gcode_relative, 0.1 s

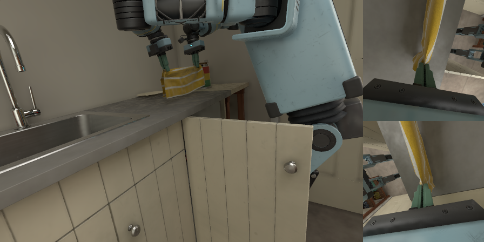R 450 -114 1071, -11 11 -99, 99 -7 -12, 2. L 465 139 1070, -12 -14 -98, -99 6 11, 2. Base. Camera -97 839 1064, 57 -78 -26, -82 -56 -12

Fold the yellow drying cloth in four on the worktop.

T1 G91 G1 X-14.8 Y2.0 Z2.6 A-0.1 B0.6 C0.2 S0.6
T2 G91 G1 X-15.8 Y2.3 Z1.8 A0.0 B0.7 C0.2 S0.3
